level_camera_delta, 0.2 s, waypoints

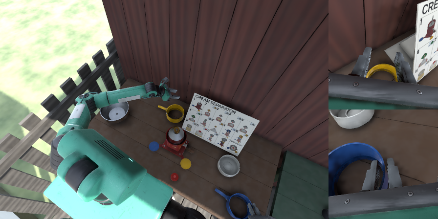R 469 1171 87, 0 57 82, 100 1 -1, 16. L 62 997 741, 78 57 26, 32 0 -95, 43. Base. Camera 1227, -2 85 53, 100 2 0

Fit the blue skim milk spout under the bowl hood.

R500500500500500500484 L500500500 B500500500
